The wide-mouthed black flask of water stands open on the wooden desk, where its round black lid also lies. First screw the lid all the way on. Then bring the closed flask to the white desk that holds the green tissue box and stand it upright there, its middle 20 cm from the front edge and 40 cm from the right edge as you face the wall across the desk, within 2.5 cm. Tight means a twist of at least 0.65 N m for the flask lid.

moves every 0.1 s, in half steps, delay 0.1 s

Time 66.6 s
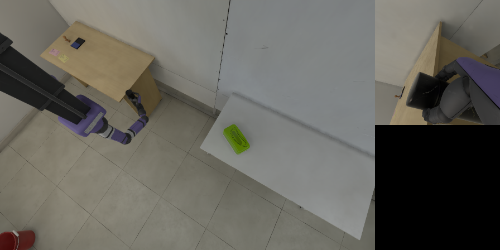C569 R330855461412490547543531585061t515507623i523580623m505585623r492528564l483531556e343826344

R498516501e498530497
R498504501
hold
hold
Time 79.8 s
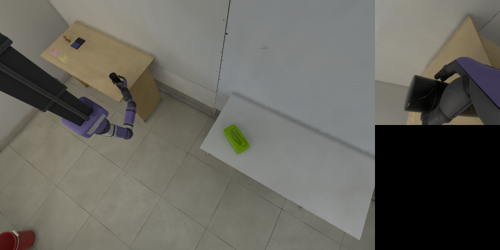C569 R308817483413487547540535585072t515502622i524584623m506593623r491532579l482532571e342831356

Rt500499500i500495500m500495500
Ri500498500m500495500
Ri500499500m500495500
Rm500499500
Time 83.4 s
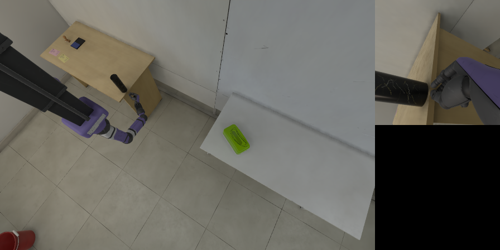C569 R324859466412487546539535585000t516546621i523559622m506552622r491531578l482532569e343832346

R490496516i501500500
R494498512i500497500l500501501
Ri500496499
Ri500495499
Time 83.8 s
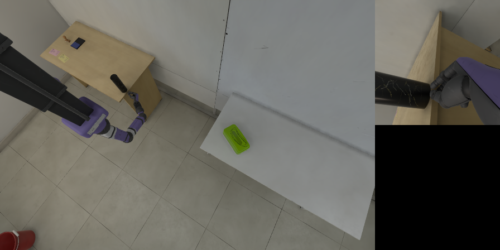C569 R322858469412487546539535585000t516544622i524558622m506552623r491532578l482532571e343832348

hold
Ri500497499
R502494499t499490499i500506501m500510500
R505482496t499482500i500514502m500516500
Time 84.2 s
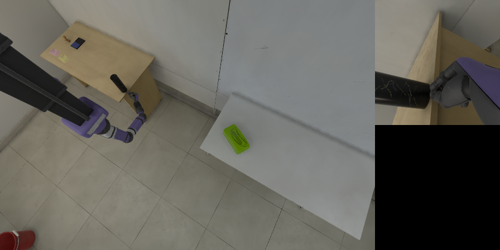C569 R322858469412487546539535585000t516543623i524554621m506552623r491532578l482532571e343832348

R509462495502502499500t499475500i501523502m500524500
R513438495t500473500i500524501m500524499
R512418496500500497500t500473500i500527499m500526500
R508406501500500497500t500477500i499524497m500525500
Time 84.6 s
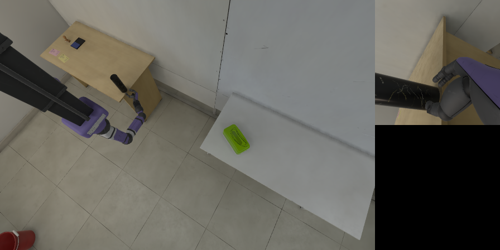C569 R324848468412488547540534585049t515516623i524580623m506580623r491532578l482532571e342832345

R505400506502502496500t500483499
R497400510m500509499
R493408513502500499500
R488422514502500499500
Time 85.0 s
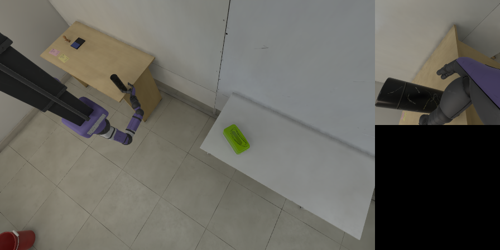C569 R324827469413490548542533585090t515495622i524600620m507601623r491532578l482532571e342832344

R487442510
R488464507502500499500
R494482505
R497492502
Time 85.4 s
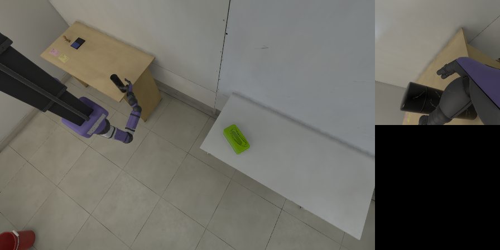C569 R322817471413490548543531585091t515494622i523600620m507601623r491532578l482532571e343832347

hold
hold
hold
R495500504
R489500506
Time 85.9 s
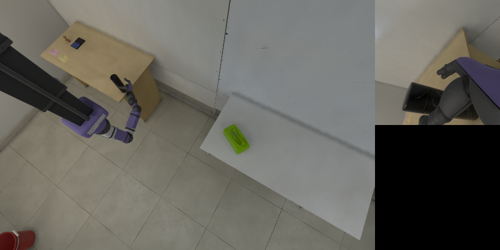C569 R322816472413490548543531585091t515494622i523600620m507601623r491532578l482532571e343832348

R478498514
R469496519
R462494522
R462494522
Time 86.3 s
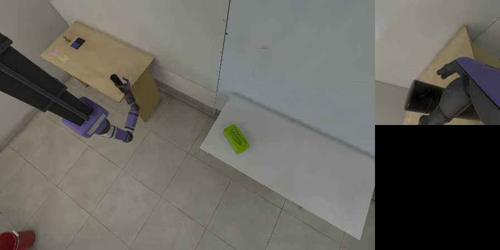C569 R317815475412490547543531585091t515494622i523600620m507601623r491532578l482532571e343832349

R466496522500502500500
R471496518
R479498512
R488498507
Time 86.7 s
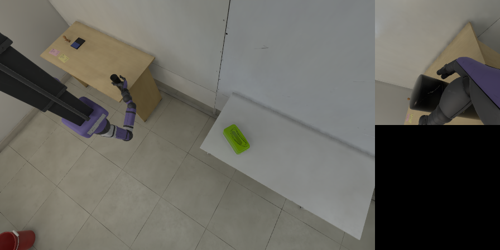C569 R310814479413490548543531585091t515494622i523600620m507601623r491532578l482532571e342832352

hold
hold
R498500501
hold
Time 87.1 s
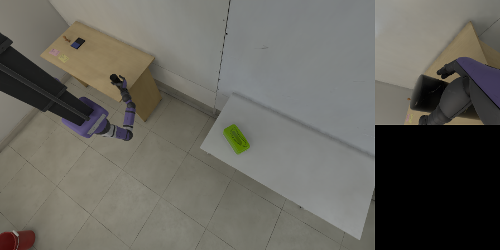C569 R309814480413490548543531585091t515494622i523600620m507601623r491532578l482532571e342832353

Rr500499499
hold
Rt500502500i500499500m500498500
Rt500506500i500496501m500495500
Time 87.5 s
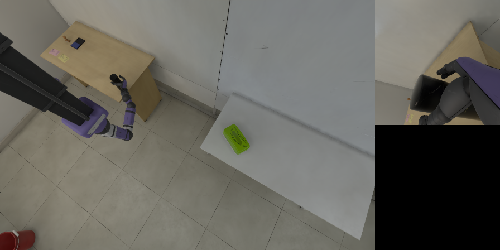C569 R309814480413490548543531585091t515495622i523600620m507601623r491531578l481532571e342832353

Ri500497501m500495500
Rt500505500i501500500m500495500
Rt500505500i500499500m500495500
Rt500505500i500496501m500495500
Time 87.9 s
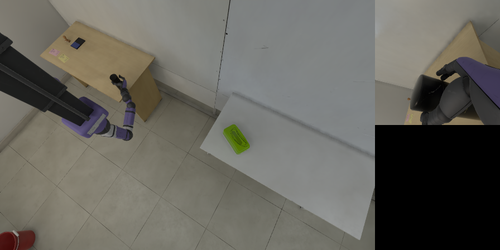C569 R309814480413490548543531585081t515501622i524598621m506595623r491531578l481532570e342832353

Rt500499500i500497501m500495500
Rt500499500i500497501m500495500
Ri500497501m500495500
Ri500495501m500495500
